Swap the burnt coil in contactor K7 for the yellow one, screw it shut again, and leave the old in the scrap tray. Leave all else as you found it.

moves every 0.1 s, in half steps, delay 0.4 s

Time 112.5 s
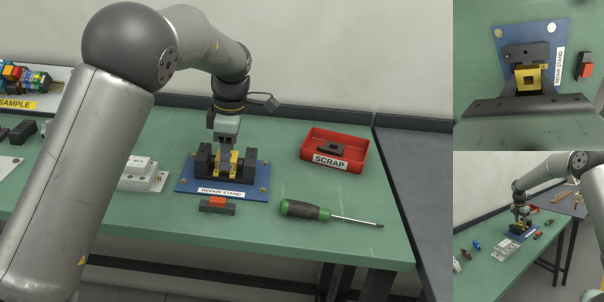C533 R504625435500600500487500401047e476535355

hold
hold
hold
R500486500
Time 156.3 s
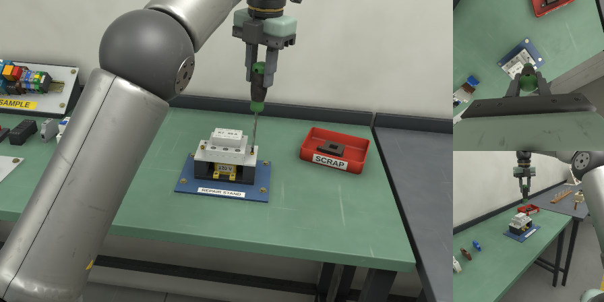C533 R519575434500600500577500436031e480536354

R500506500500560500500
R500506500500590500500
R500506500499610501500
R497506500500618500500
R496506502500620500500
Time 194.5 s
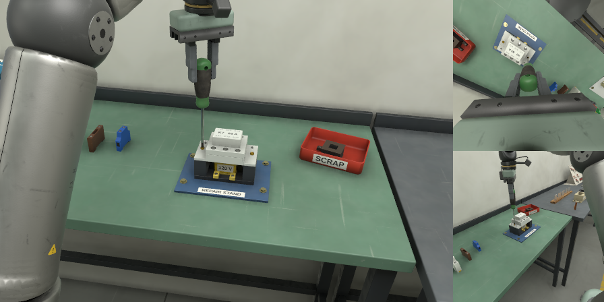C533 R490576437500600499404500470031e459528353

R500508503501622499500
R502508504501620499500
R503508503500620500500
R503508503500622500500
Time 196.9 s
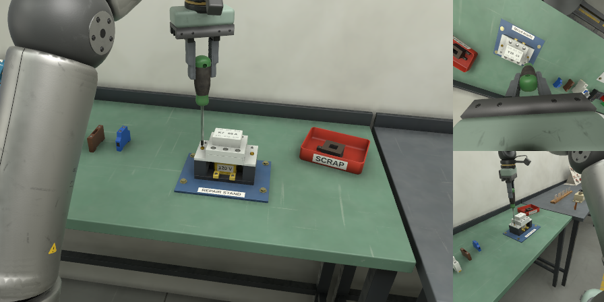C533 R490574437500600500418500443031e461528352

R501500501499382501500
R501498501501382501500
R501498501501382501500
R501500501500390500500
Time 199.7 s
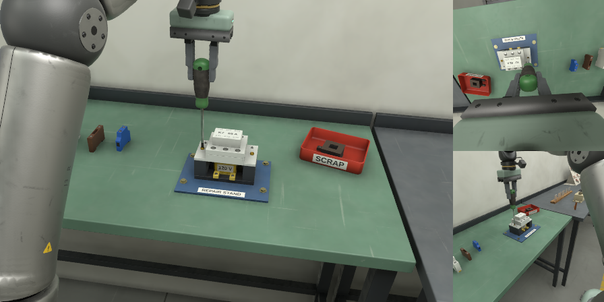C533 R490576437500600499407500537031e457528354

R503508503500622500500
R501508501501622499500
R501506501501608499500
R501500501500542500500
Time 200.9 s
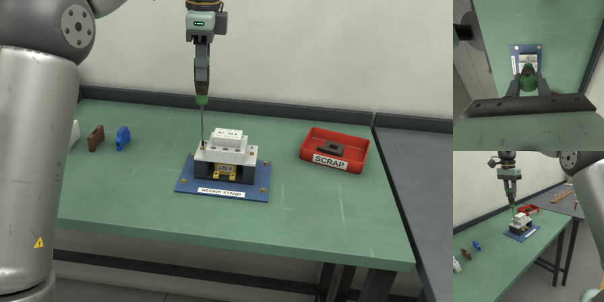C533 R490575438500600500485500599031e455529356

R500500497499382501500
R500500497499382501500
R501500499500382500500
R501500499500382500500
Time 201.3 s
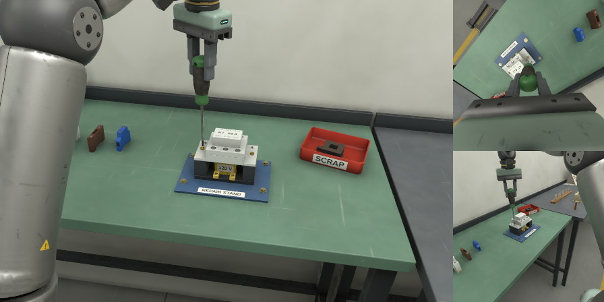C533 R490575438500600500413500550031e457528354

R501500499500382500500
R501500499501382501500
R501498499501382501500
R503500500500382500500
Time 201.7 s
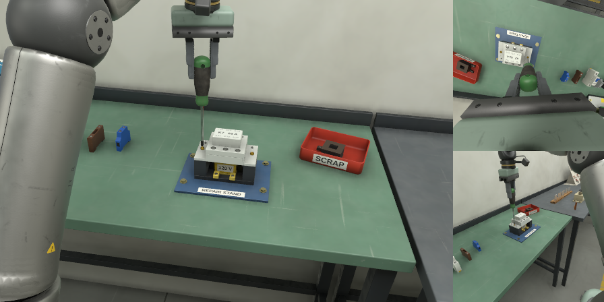C533 R490575437500600500407500463031e460528353

R503500500500382500500
R503500500500382500500
R501500501500382500500
R500500503500382500500
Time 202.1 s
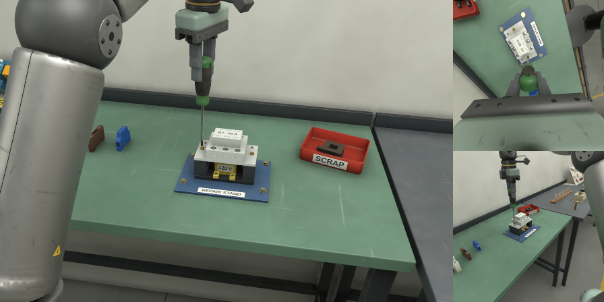C533 R491575437500600500471500404031e463528352

R501500501500390500500
R501506501500432500500
R500514500
R500512500
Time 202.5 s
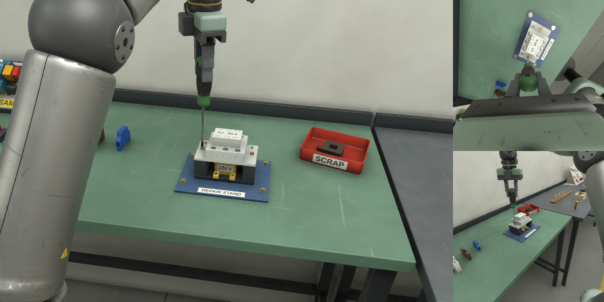C533 R491575437500600500557500418031e466529351

R500506500500500500500
hold
hold
R500508500499520501500
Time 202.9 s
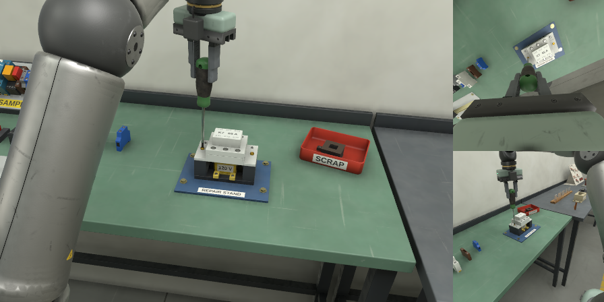C533 R491576437500600500585500447031e467529350

R500508500499544501500
R499508499500576500500
R499508499500604500500
R499508499499618501500
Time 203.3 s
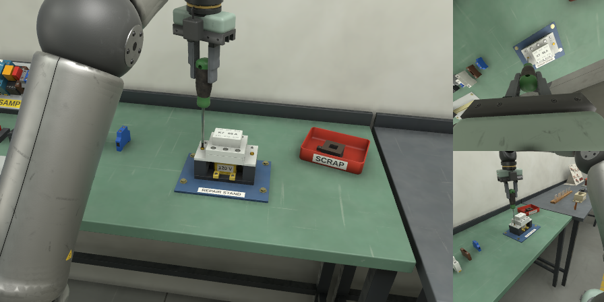C533 R491576437500600500584500446031e467529351

R497508500499620501500
R494508500500620500500
R496508502500620500500
R497508503499620501500
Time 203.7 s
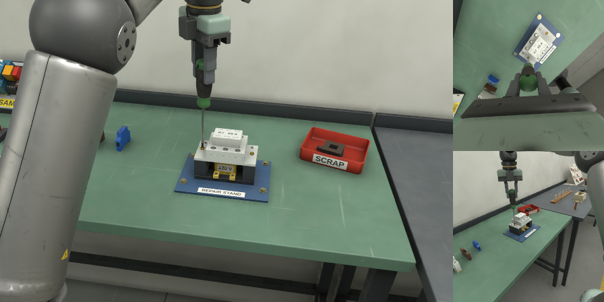C533 R491576437500600500537500407031e465528351

R497508503500620503500
R497508503501622501500
R497508503500620500500
R499508504500620500500
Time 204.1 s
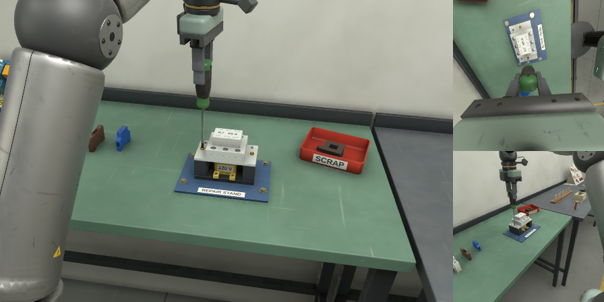C533 R491576437501600500451500413031e461528352

R499508504501620501500
R499508504501620501500
R499508504500620500500
R499508504500622500500
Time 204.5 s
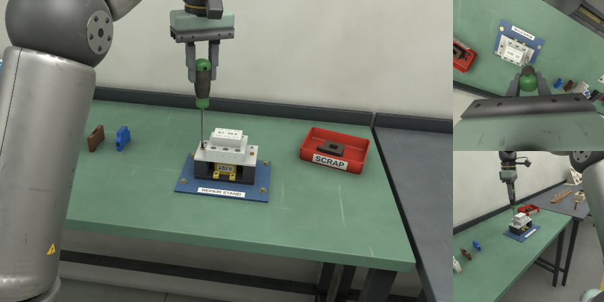C533 R490576437500600499401500484031e458528353

R502508504500622500500
R502508504500620500500
R503508503501614499500
R501508501501588499500
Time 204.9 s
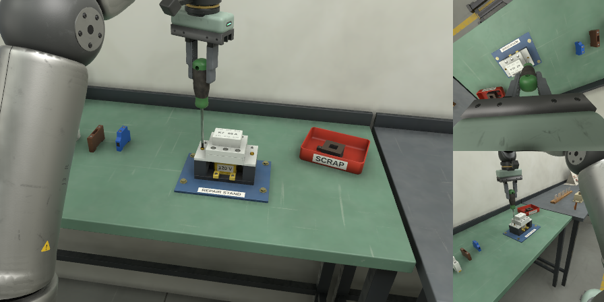C533 R490576437500600499426500567031e456528355

R501508501500560500500
R501500501500494500500
hold
R500500500
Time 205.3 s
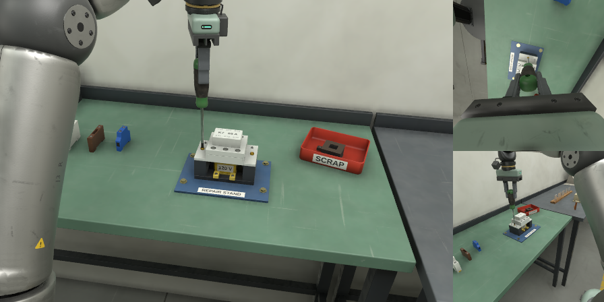C533 R490576438500600500501500600031e453529356

hold
hold
R500490500
R500480497501498499500
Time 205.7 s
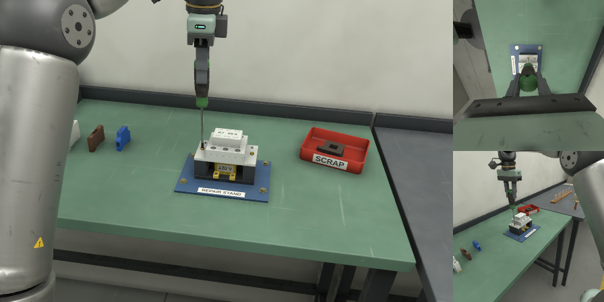C533 R491576438500600500503500600031e454529356

R502468486
R510460468500500497500
R536456446500504494500
R565462432498504493500
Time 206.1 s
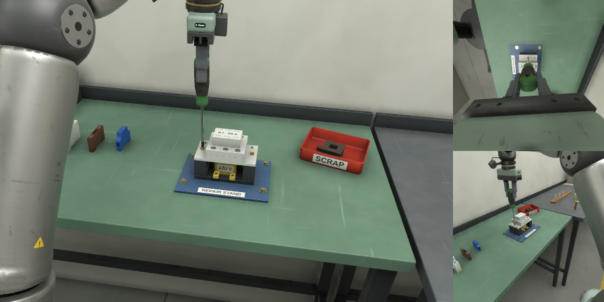C533 R491574438500600500503500600031e454529356

R592478430500504492500
R606494435500506489500
R612508440498508487500
R617518447498508487500
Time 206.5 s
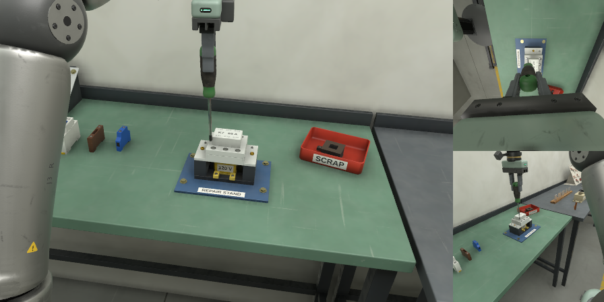C533 R498565427504600500504500600031e454525349

R618526451498506485500
R617530453498506485500
R616536457498508485500
R616540460499508486500
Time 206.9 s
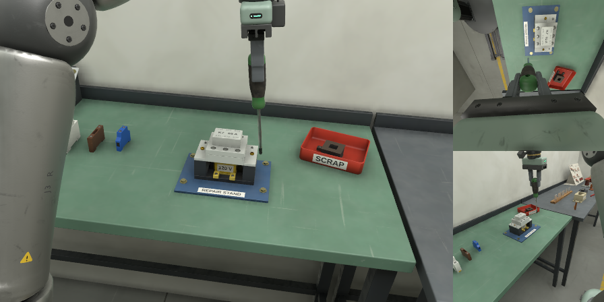C533 R523566414512599499510500600031e459524346

R613546463498506487500
R610552466498506487500
R594558472498504490500
R573560477498504493500
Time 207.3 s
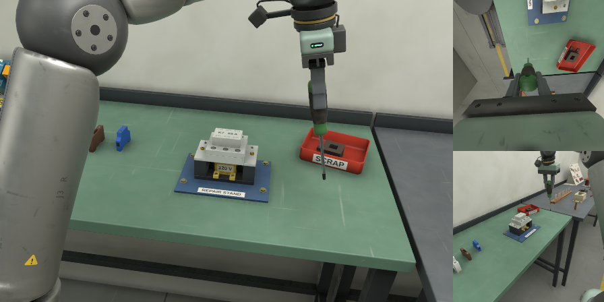C533 R549574404523597497515500599031e467527348

R538556488
R504548498
R473534505502500504500
R451528509502500510500
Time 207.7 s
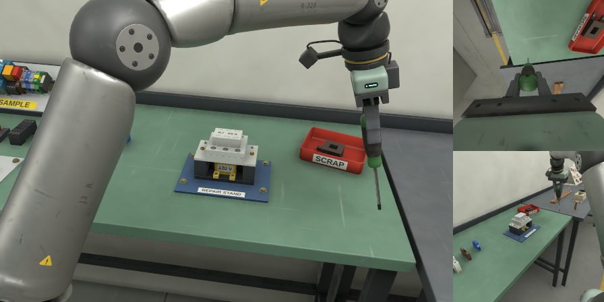C533 R569586398529595494518500598031e476533352

R433536514505500515500
R421550517505500524500
R426562519504498525500
R431568516505500524500
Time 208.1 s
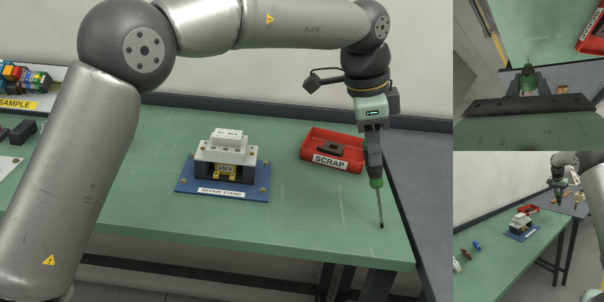C533 R566594398528596494519500598032e474532352

R437572513505500524500
R447576511504500522500
R456580509502500518500
R466580507503500514500
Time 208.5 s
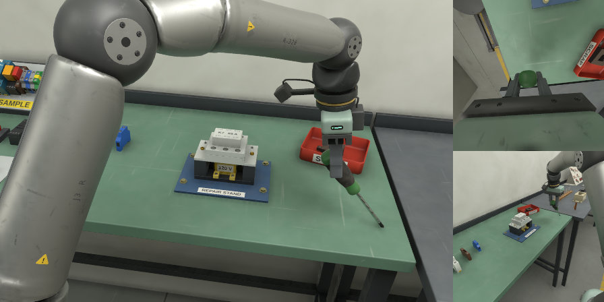C533 R550606401514599498519500598032e471530351

R476570505
R486556501
R492534500
R496516502500500503516
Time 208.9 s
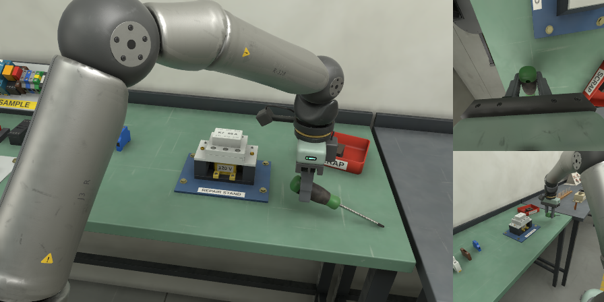C533 R541623403502600500519500598032e472532353

hold
R500502500
R500500500500500503500
hold
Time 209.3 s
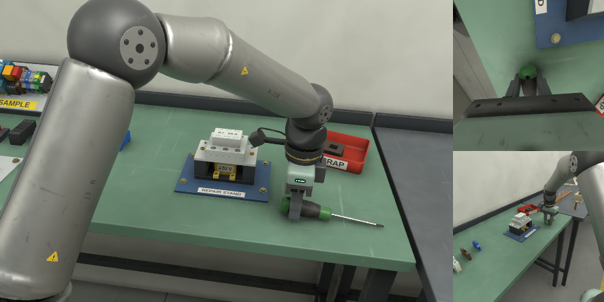C533 R539631403502600500519500598048e473533355

hold
hold
R500482500
R500466500
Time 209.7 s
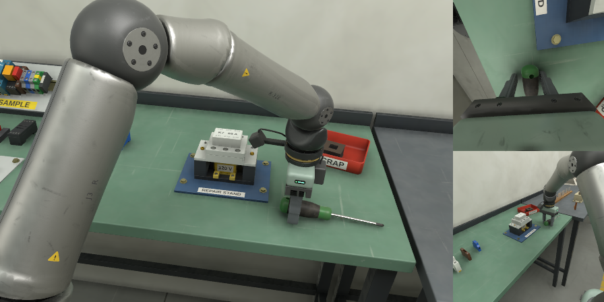C533 R539632404500600500519500598048e473533355

R501454499
R499446499500500500540
R488424489500500500540
R478406480500500500540
R470400470500500500522
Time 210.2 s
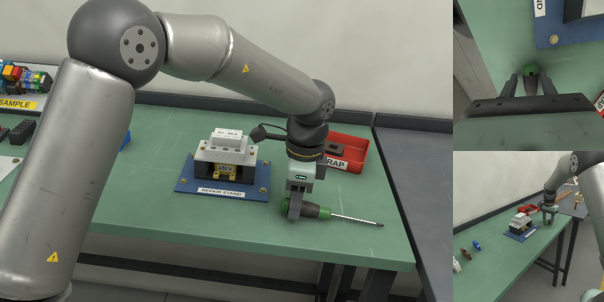C533 R539627403500600500519500598048e472532353

R467408467
R472430471
R479456481
R488478489
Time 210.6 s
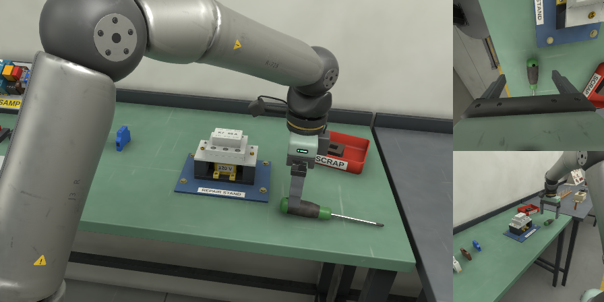C533 R535609400500600500519500598110e466525344

R496492496
hold
hold
R500500500
